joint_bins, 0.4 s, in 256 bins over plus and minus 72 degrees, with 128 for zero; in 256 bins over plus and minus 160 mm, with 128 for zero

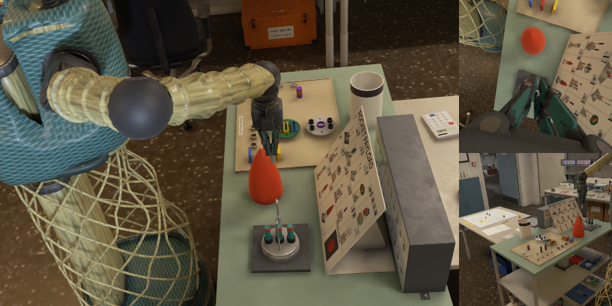R joints 138 56 30 128 -79 -62 -23, 568 -310 301, 0 1 -100, 98 -20 0, 7. Torso joints 797. Base. Camera 419 -1479 1349, 2 74 -67, 98 -14 -13

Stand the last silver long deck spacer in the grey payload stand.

143 150 114 125 122 115 110 0 129 128 128 128
